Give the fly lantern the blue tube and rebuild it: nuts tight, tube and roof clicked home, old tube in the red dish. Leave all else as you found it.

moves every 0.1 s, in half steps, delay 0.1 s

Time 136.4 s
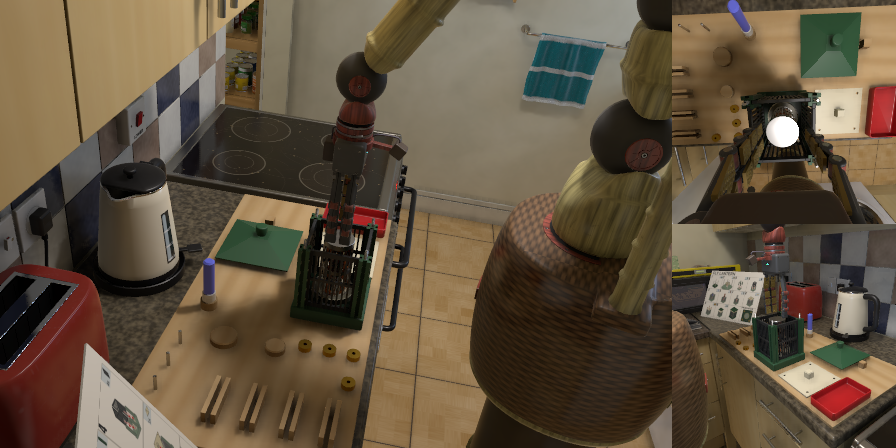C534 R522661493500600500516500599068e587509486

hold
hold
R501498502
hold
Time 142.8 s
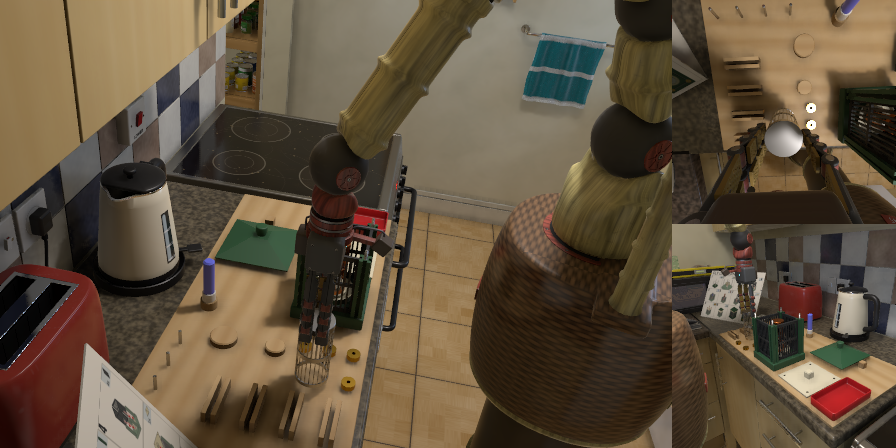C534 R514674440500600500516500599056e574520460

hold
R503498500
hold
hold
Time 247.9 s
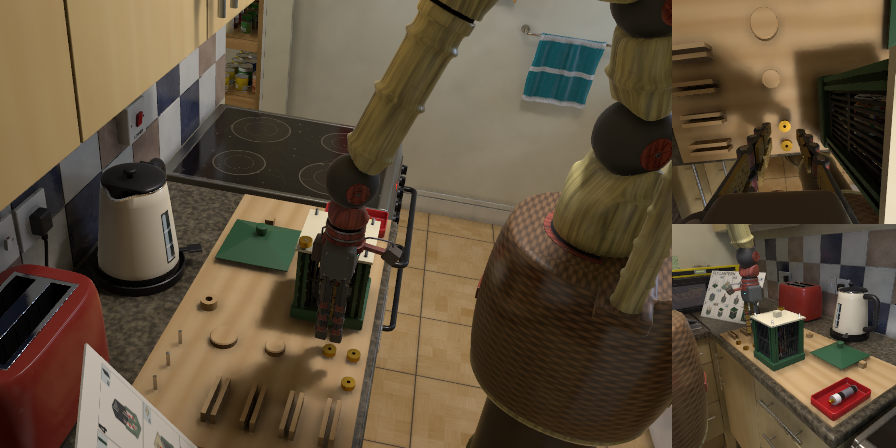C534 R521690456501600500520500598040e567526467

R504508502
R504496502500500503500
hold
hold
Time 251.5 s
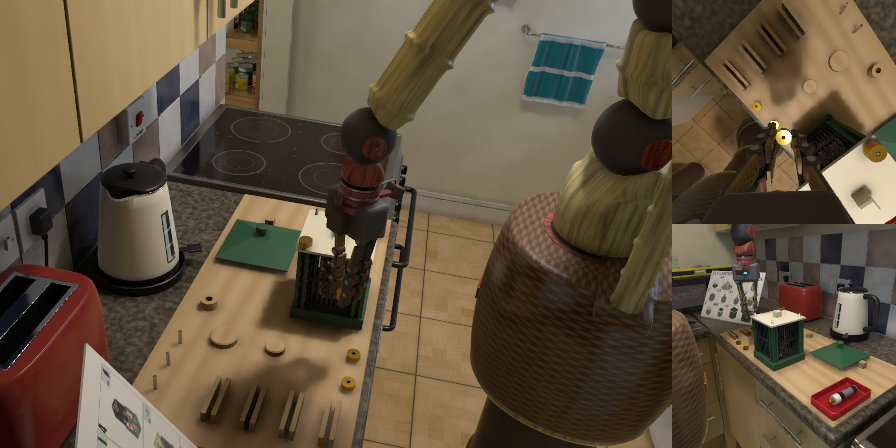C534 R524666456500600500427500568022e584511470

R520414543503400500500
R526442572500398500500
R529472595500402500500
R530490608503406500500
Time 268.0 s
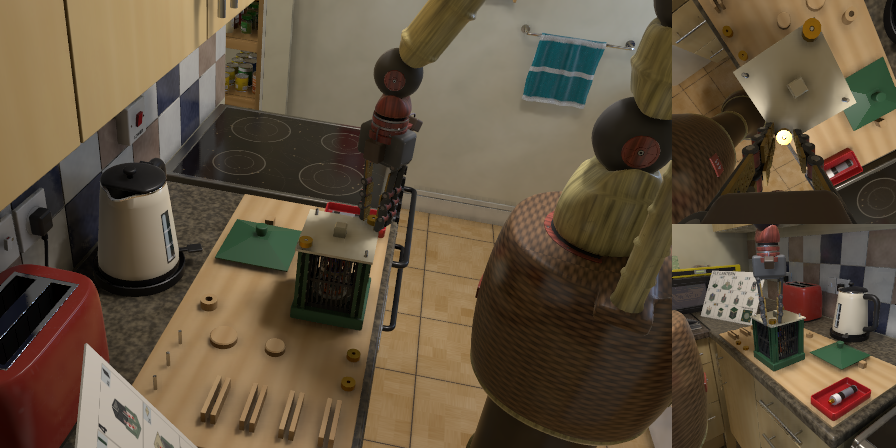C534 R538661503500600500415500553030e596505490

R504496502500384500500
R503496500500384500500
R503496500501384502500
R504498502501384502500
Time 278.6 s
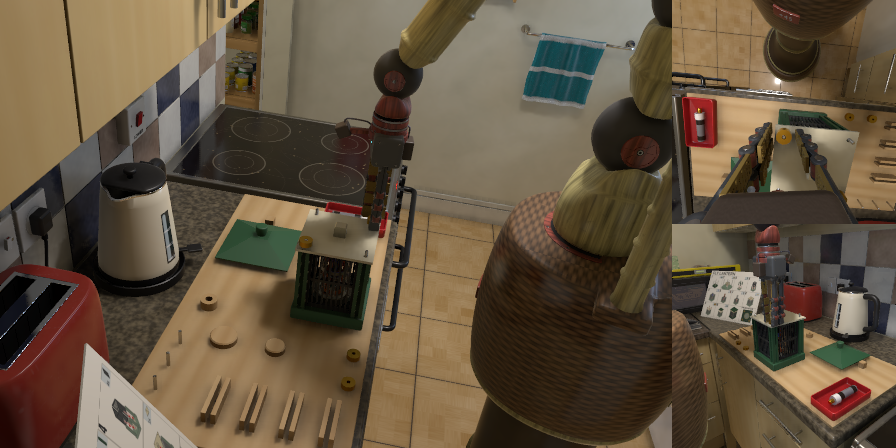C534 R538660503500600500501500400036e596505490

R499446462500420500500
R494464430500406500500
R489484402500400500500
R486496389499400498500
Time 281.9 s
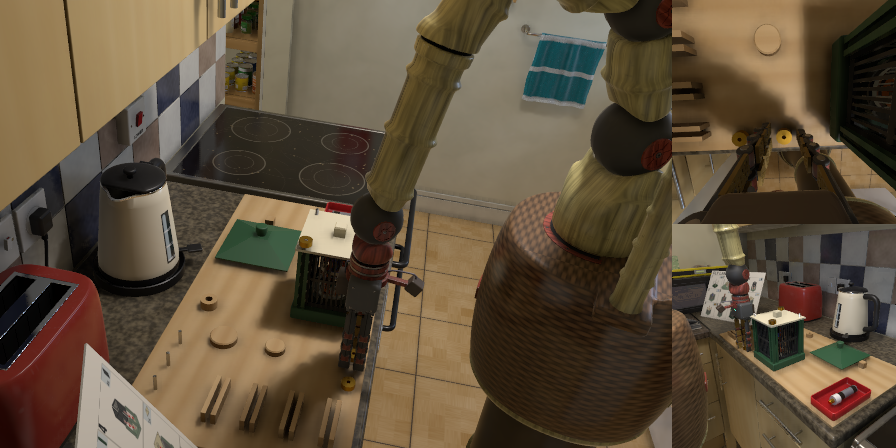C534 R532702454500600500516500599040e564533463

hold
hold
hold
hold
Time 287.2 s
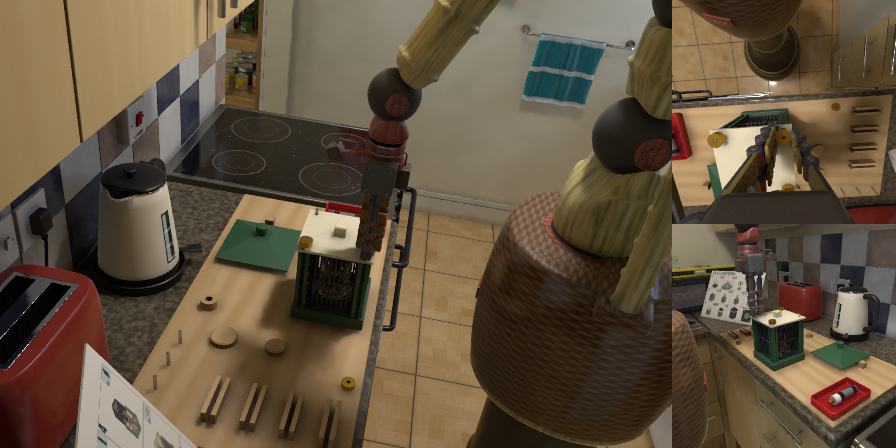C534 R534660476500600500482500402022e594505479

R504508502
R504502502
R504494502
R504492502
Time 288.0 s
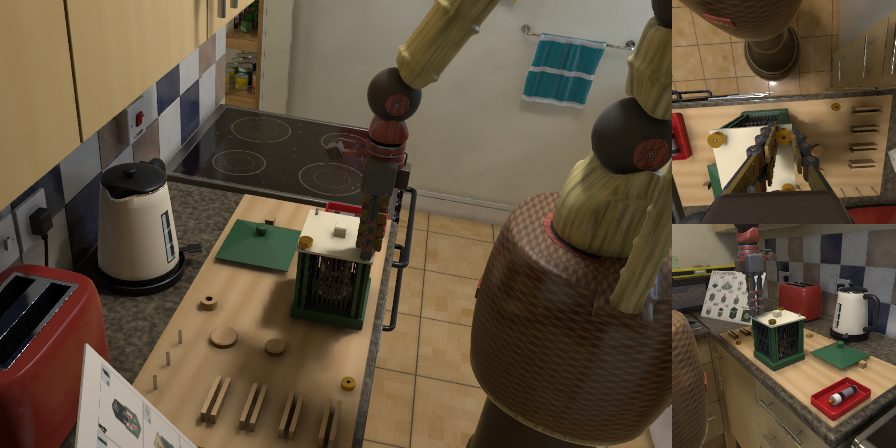C534 R534660476500600500482500402022e595505479

R503500500497614500500
R503500500497616500500
R504498502500616500500
R504498502500614500500
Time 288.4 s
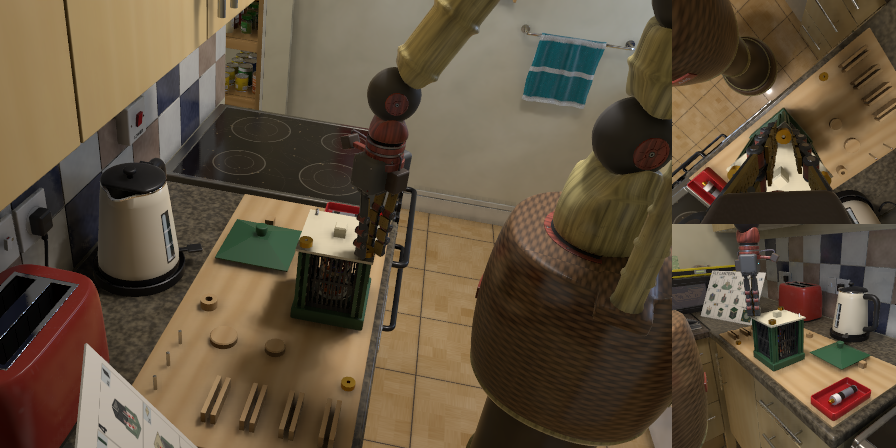C534 R534660476500600500421500439022e594505479

R504498502497616500500
R504498502497616500500
R504498502499616498500
R503498500500616500500
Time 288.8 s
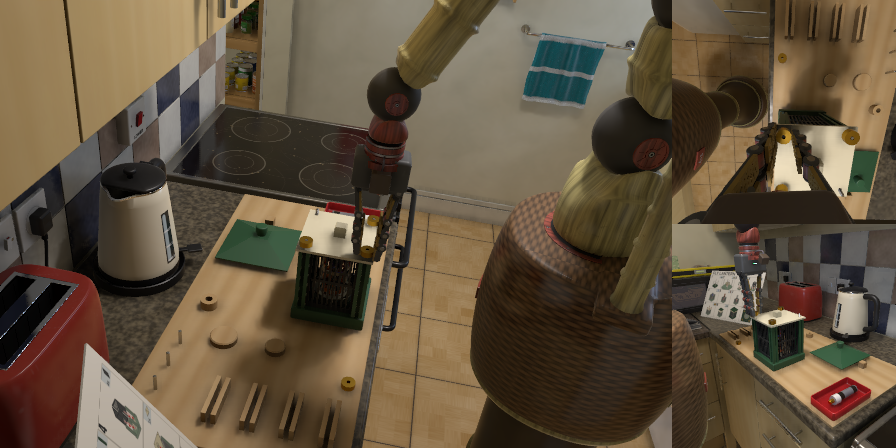C534 R534660477500600500402500518022e594505479

R503498500500616500500
R503498500497614500500
R503498500498614501500
R503498500498616501500
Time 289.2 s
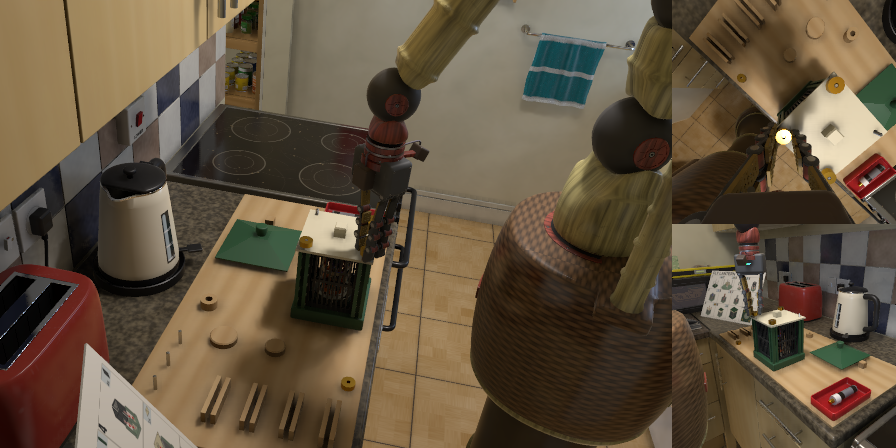C534 R534660477500600500447500585022e594505479

R503498500497616500500
R503498500497616500500
R503498500498616501500
R503498500498616501500
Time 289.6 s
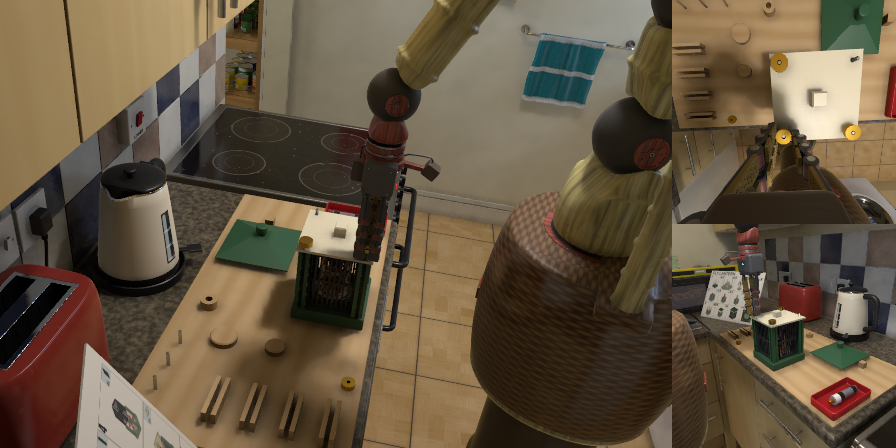C534 R534660477500600501526499596022e594505479

R503498500497616503500
R503498500497616503500
R503498500497616503500
R501498502498616501500
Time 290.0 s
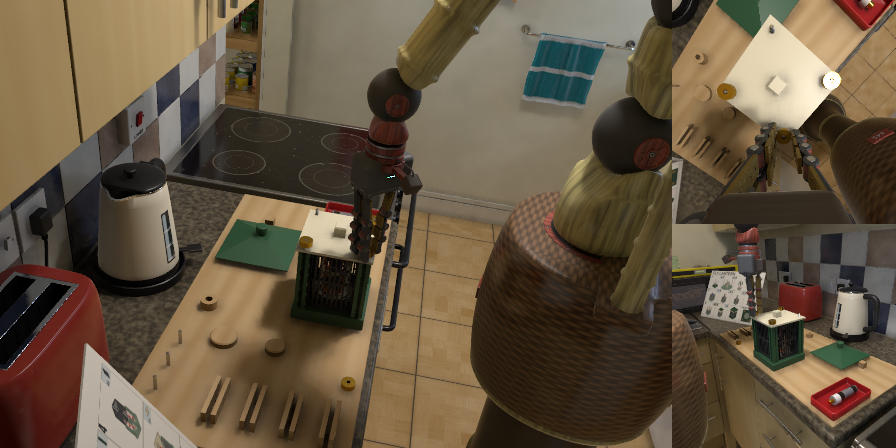C534 R534660477500600501589499545022e594505479

R501498502498616501500
R501498502498614501500
R501498502498614501500
R501498502498616501500
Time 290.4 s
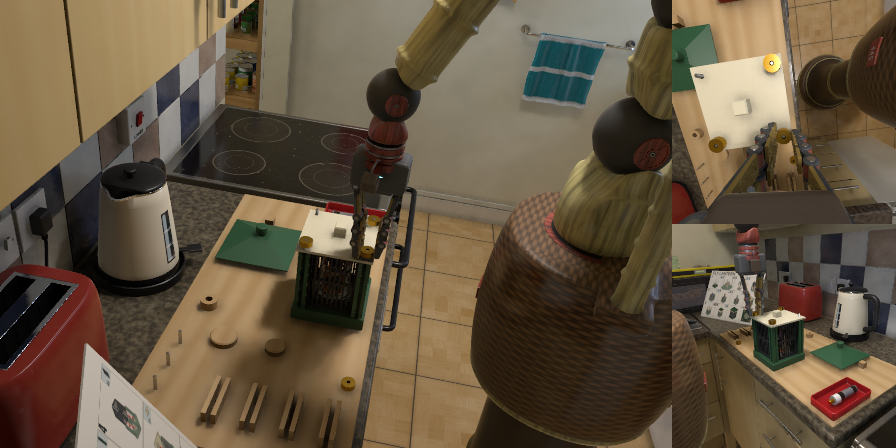C534 R534660476501600501594500465022e594505479

R501498502498616501500
R501498502498608501510
R501498502498572501508
R501498502498532501500
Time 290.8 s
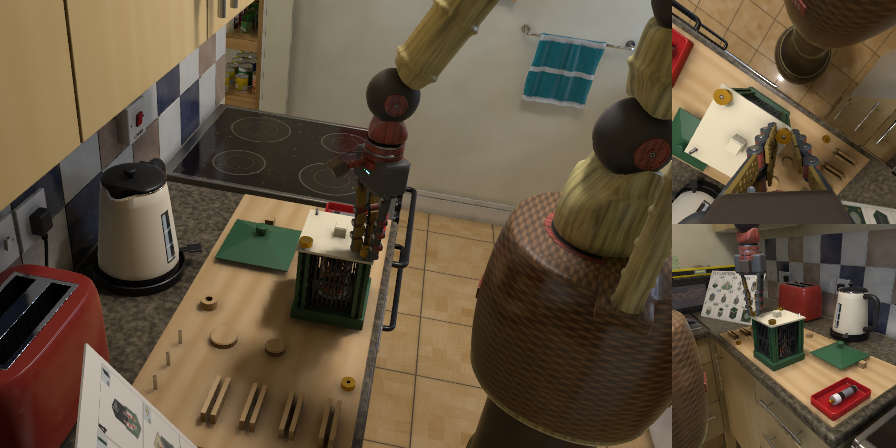C534 R534660476501600500539500408022e594505479

hold
R504496502500494500500
R506496501501454502500
R504496499501412502500
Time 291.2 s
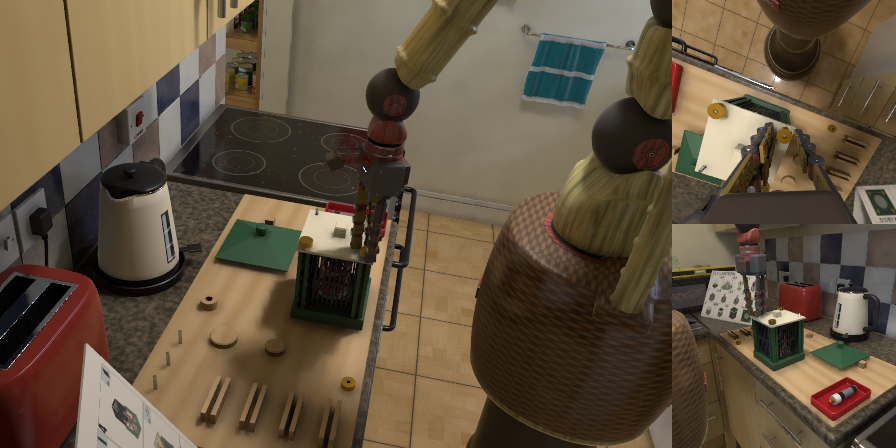C534 R533660477500600500526500404030e594505480

R504498499501388502500
R503496500500384500500
R503496503500384500500
R503496503500384500500
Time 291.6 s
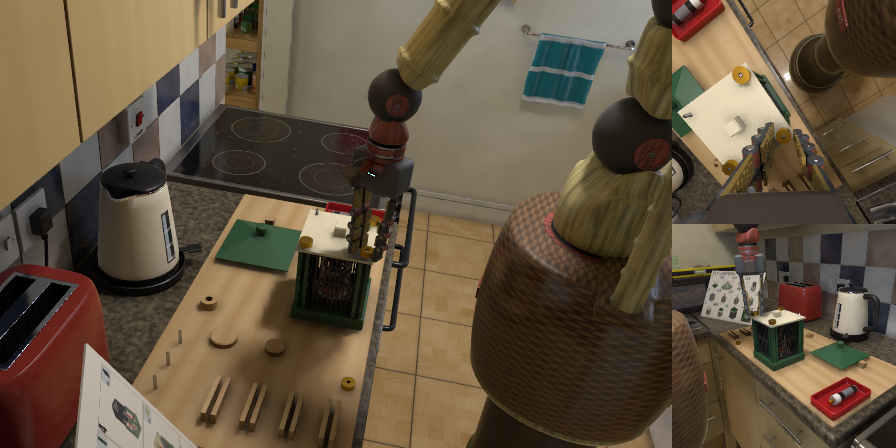C534 R534660476500600500583500445030e594505479

R504498502501384502500
R503498500501384502500
R503498500503384500500
R504496502502384499500
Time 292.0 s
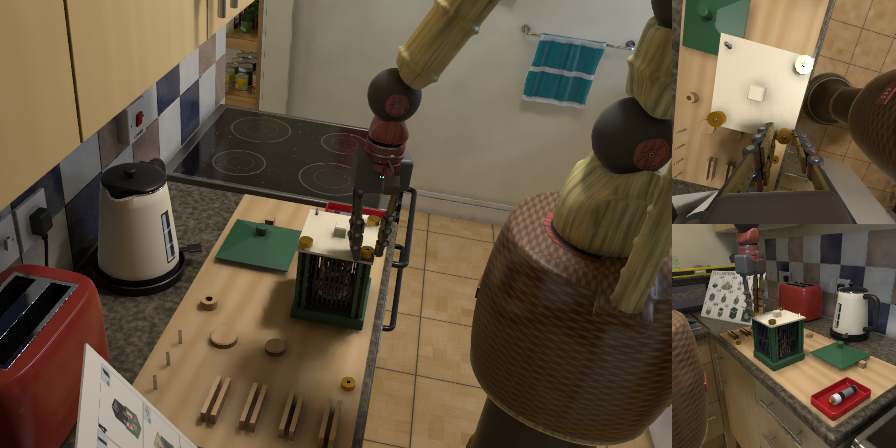C534 R534660476500600500597500524030e594505479

R504496502500384500500
R501496502500384500500
R503498500501384502500
R503498500501384502500
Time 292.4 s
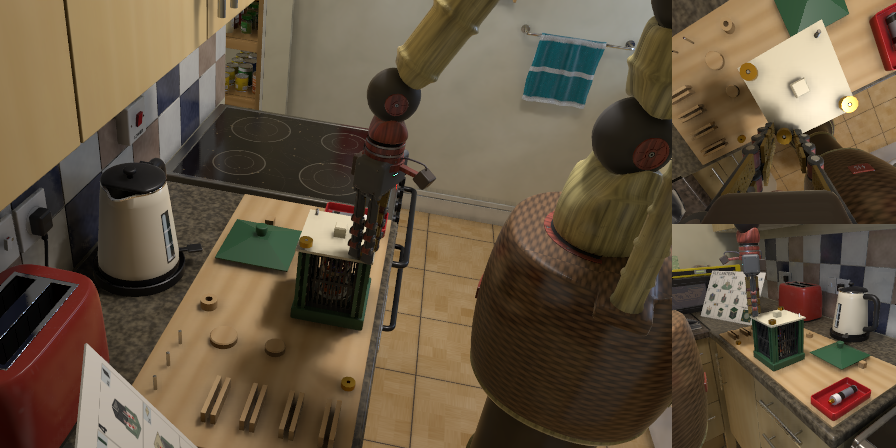C534 R534660476500600500547500588030e594505479

R504496502501384502500
R504496502500384500500
R504498502502384499500
R503498500503384500500
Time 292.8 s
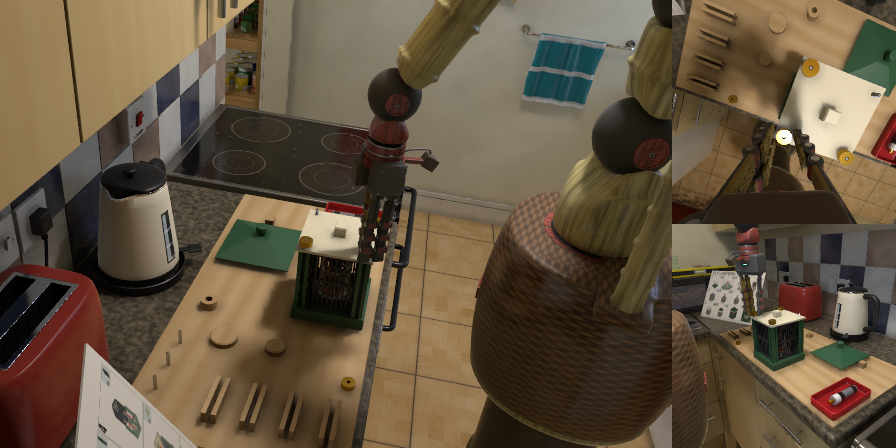C534 R534660476500600500466500594030e594505479

R503496500501384502500
R503496500500384500500
R504496502500384500500
R503498503501384502500
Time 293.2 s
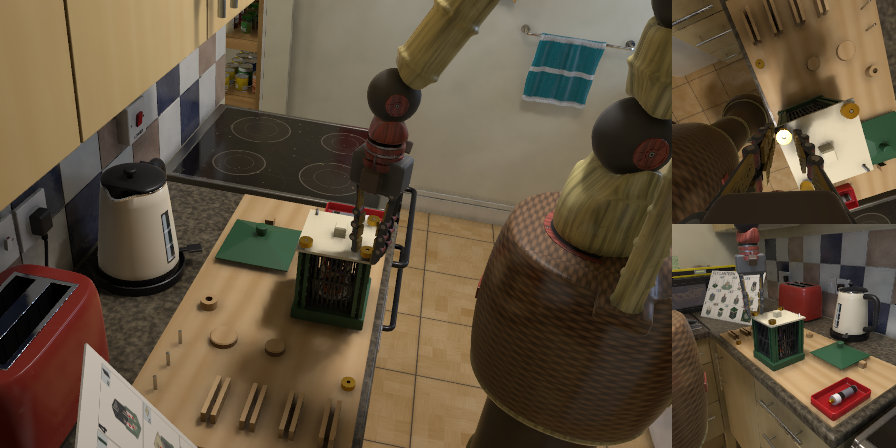C534 R534660476500600500407500538030e594505479

R501498502501384502500
R503498500501384502500
R503496500500384500500
R504496502500384500500
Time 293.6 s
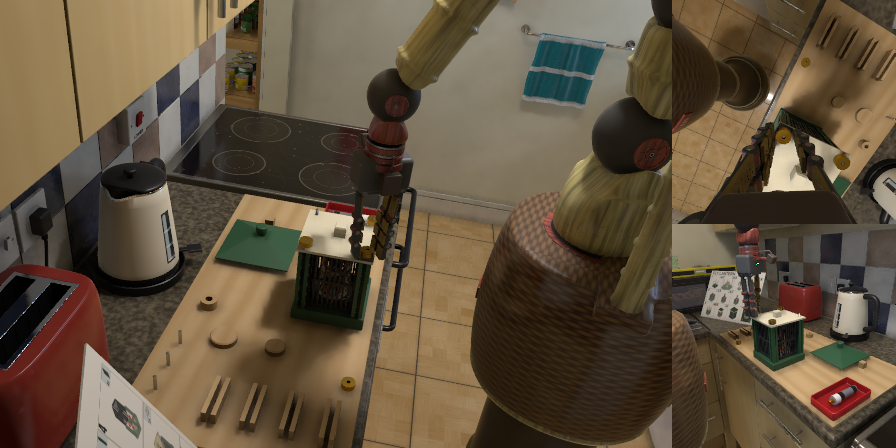C534 R533661476500600500410500456030e594505479

R504496502501384502500
R503496500501392502482
R503496500500432500500
R503498500500474500500
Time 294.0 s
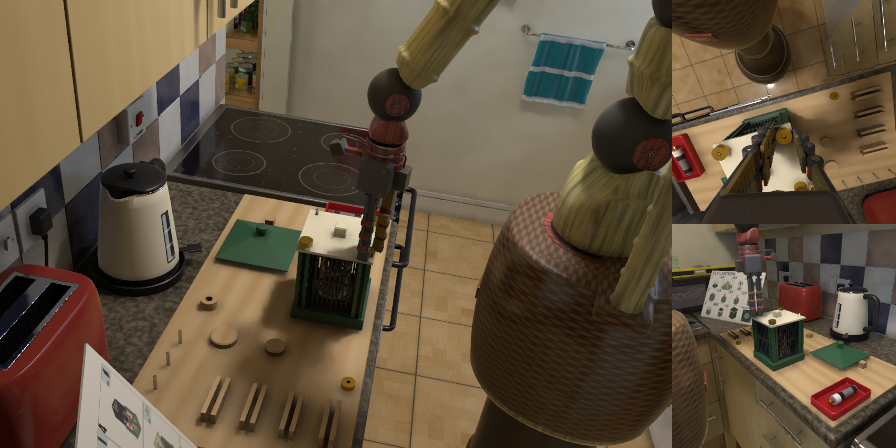C534 R534660476500600500470500405030e594505479

hold
hold
R504496502500500500500
hold
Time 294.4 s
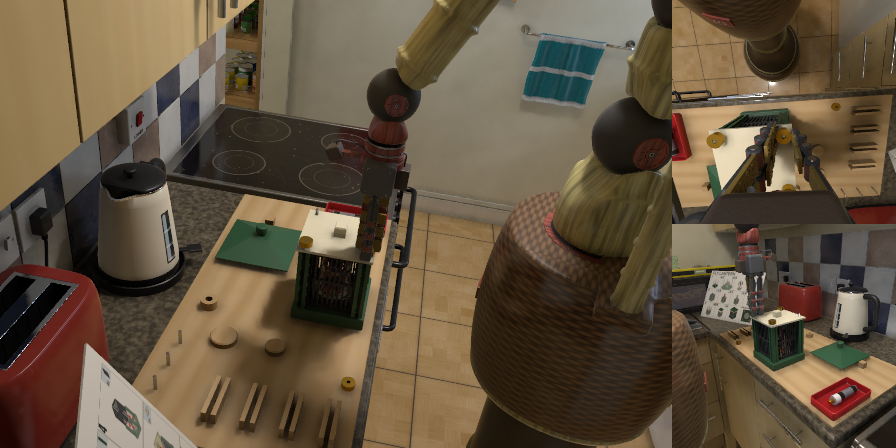C534 R534660476500600500481500402023e594505479

hold
hold
hold
hold
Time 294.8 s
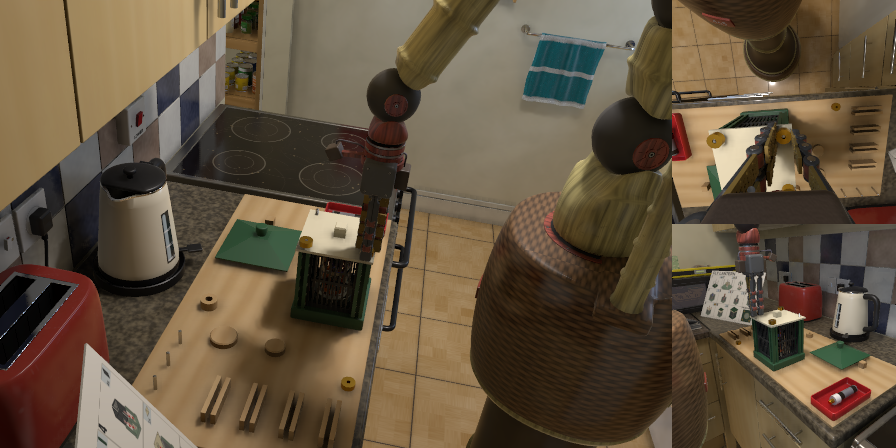C534 R534661476500600500481500402022e594505479

hold
R504496502500546500500
R504496502500592500500
R504496502500614500500
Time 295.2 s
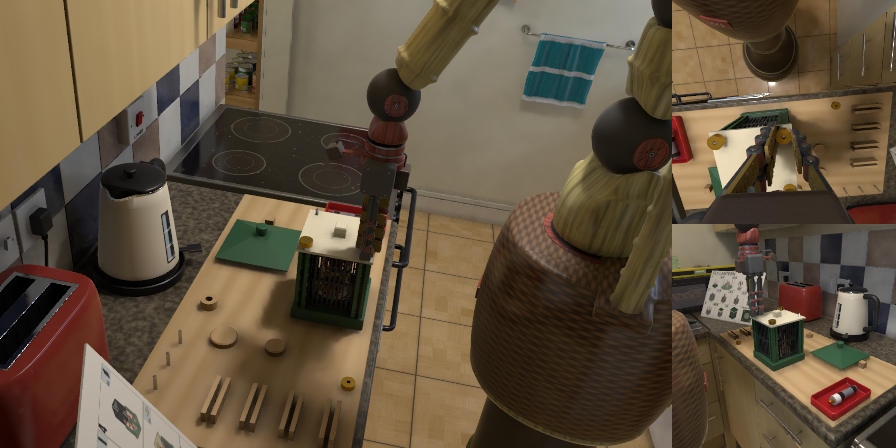C534 R534661476500600500471500404022e594505479

R504496502500614500500
R504496502497616500500
R504496502497616500500
R504496502498616501500
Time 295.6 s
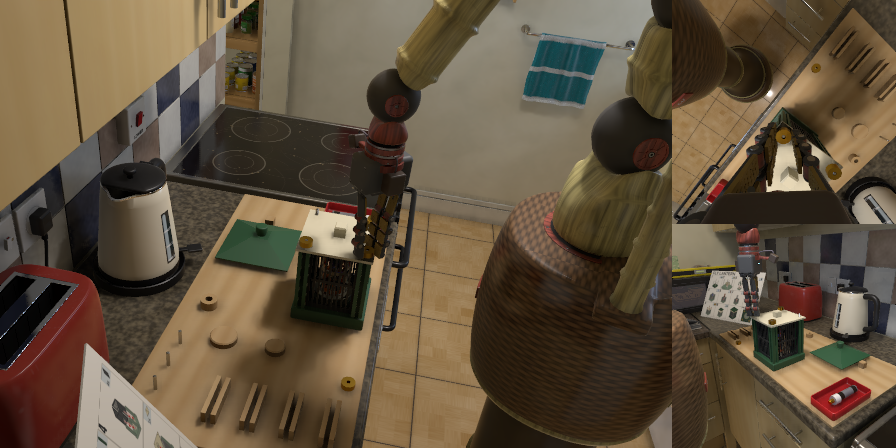C534 R533661477500600500410500457022e594505479

R503496500500616500500
R503496500500616500500
R503496500498616501500
R503496500497616500500
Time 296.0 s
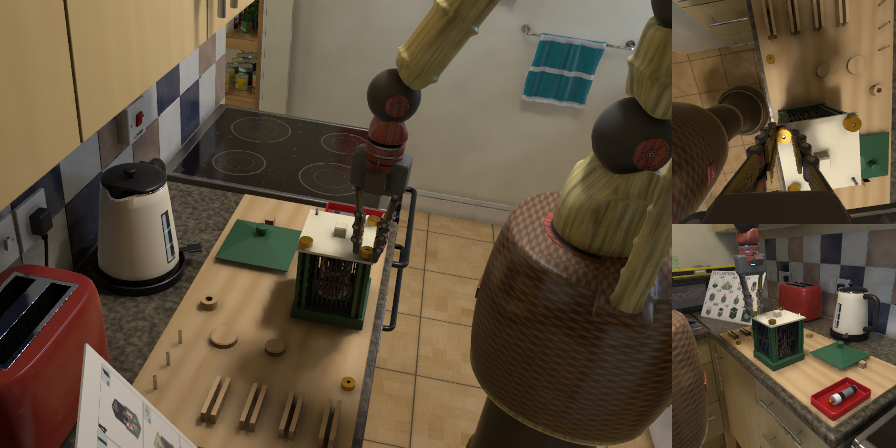C534 R534661477500600500407500538022e594505479

R503496500497614500500
R503496500497614500500
R503496500497616500500
R503496500497616500500
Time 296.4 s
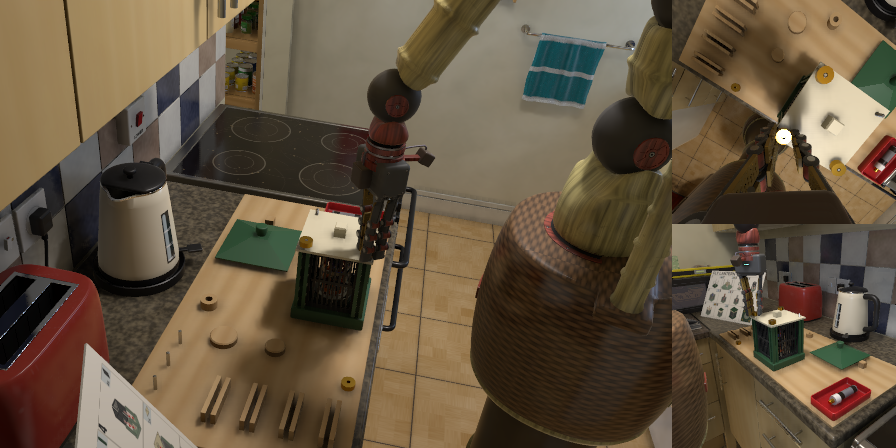C534 R534661477500600500465500594022e594505479

R503496500498616501500
R503496500498616501500
R503496500498616501500
R501496502498616501500
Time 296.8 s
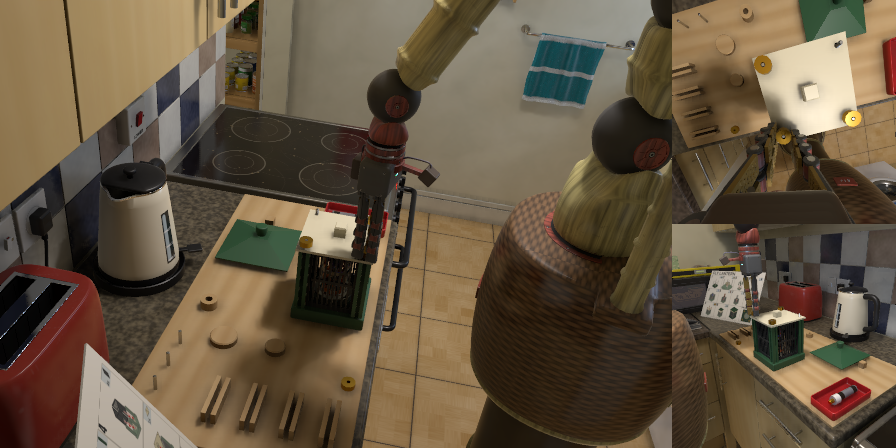C534 R534661477500600501546499589022e594505479

R501496502497616503500
R501496502497616503500
R501496502498614501500
R501496502498614501500
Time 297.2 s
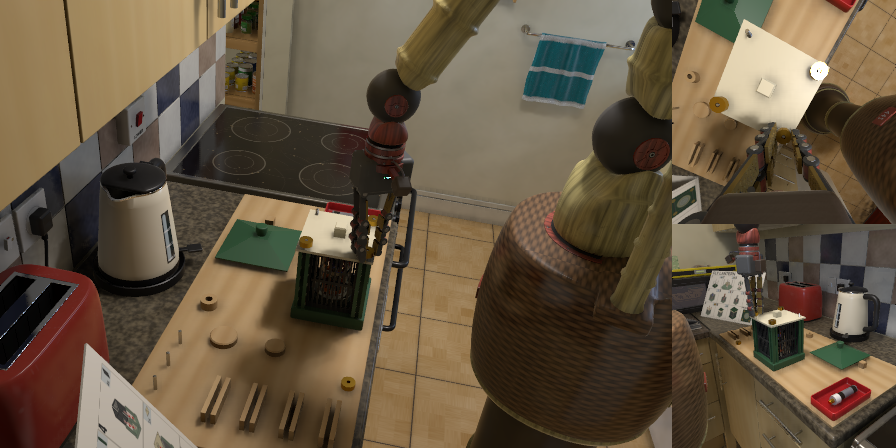C534 R534661476501600500597500526022e594505479

R501496502498616501500
R501496502500616500500
R501496502500616500500
R501496502500614500500
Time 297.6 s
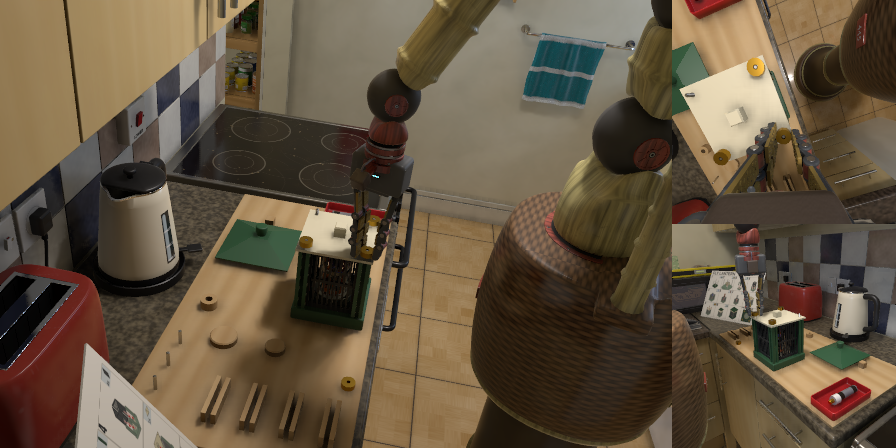C534 R534661476500600500584500446022e594505479

R501496502498608501510
R503496503498572501508
R503496503500532500500
hold
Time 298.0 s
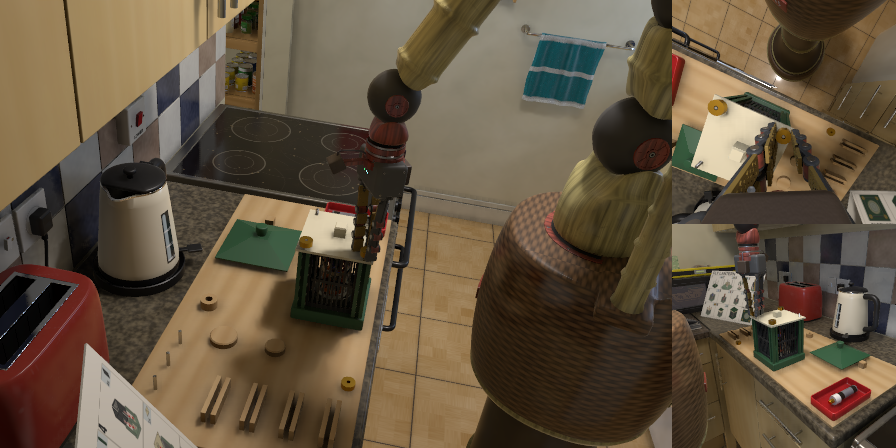C534 R534661476500600500528500404022e594505479

R504496502500494500500
R504498499500454500500
R504496499500410500500
R503496500500388500500
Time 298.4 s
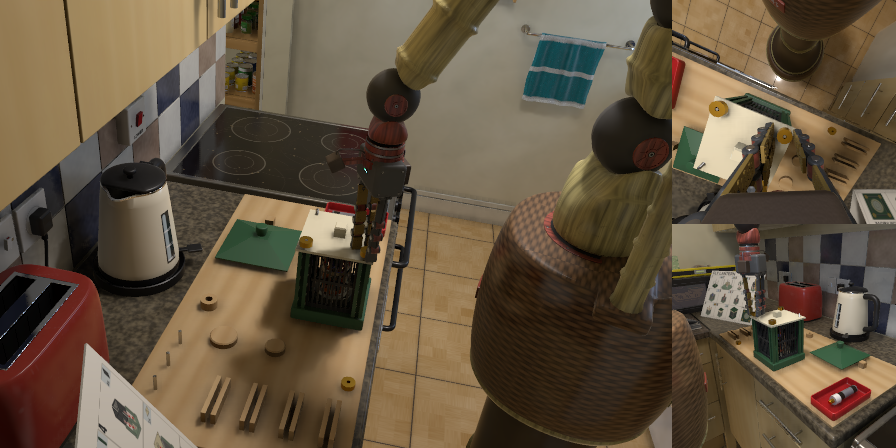C534 R534661477500600500536500407030e594505479

R504496502501384502500
R504498502501384502500
R504498502500384500500
R503498500500384500500
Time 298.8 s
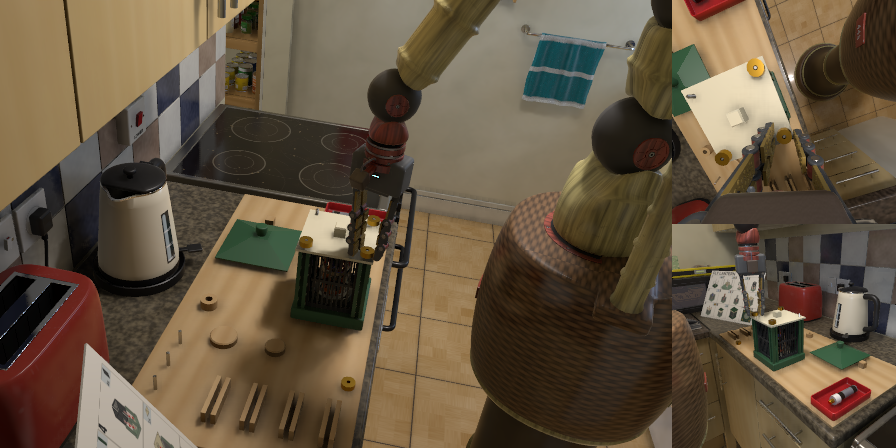C534 R534661476500600500593500463030e594505479

R503496500500384500500
R503496500501384502500
R504496502501384502500
R504498502503384500500
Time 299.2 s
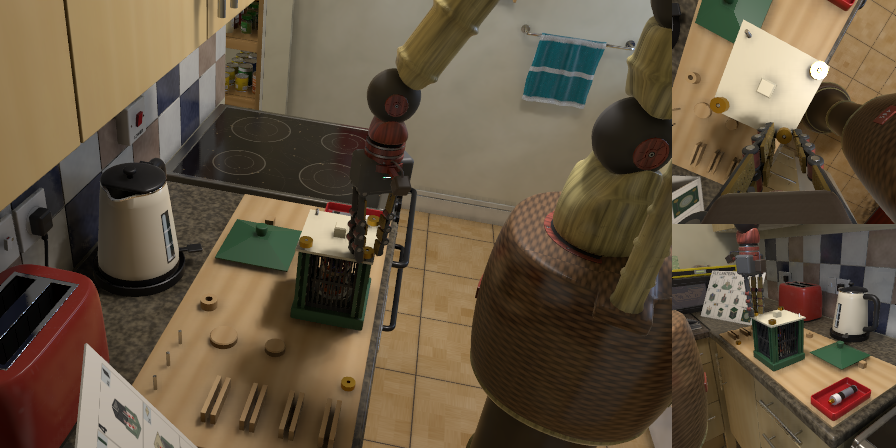C534 R534661476500600500590500544030e594505479

R501498502502384499500
R501498502500384500500
R501496502500384500500
R504496502501384502500
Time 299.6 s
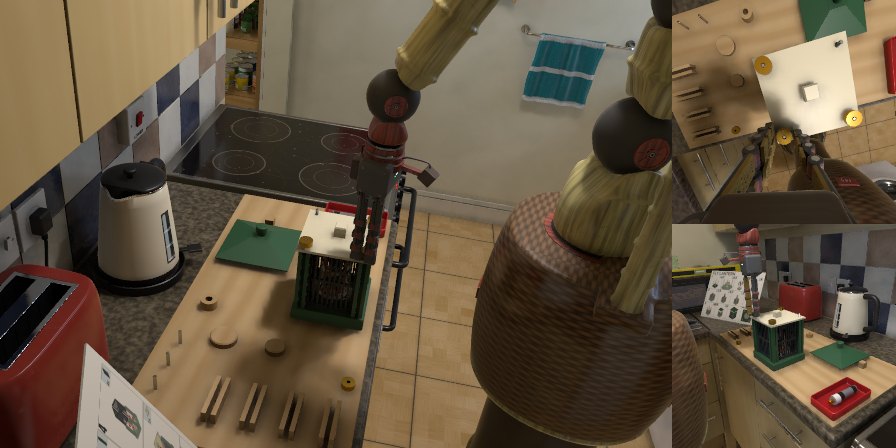C534 R533661476500600500527500596030e594505479

R504496502501384502500
R506496501501384502500
R503496500500384500500
R503498500502384499500
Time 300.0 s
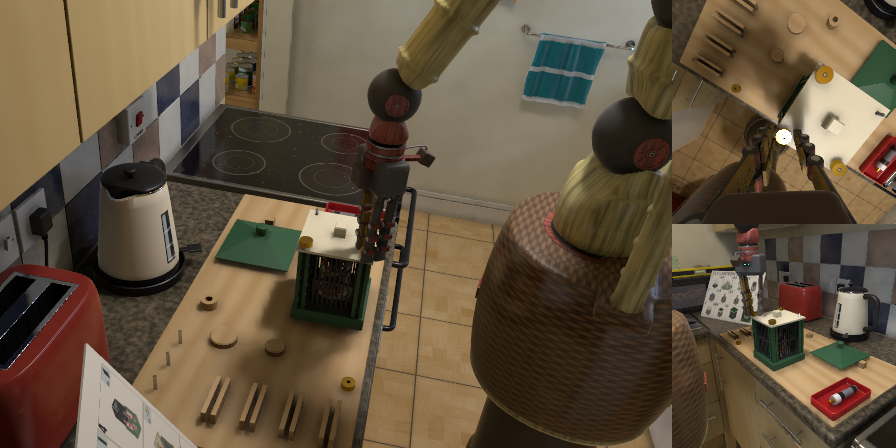C534 R534661477500600500447500585030e594505479

R501498502503384500500
R503498500501384502500
R503496500500384500500
R504496502500384500500
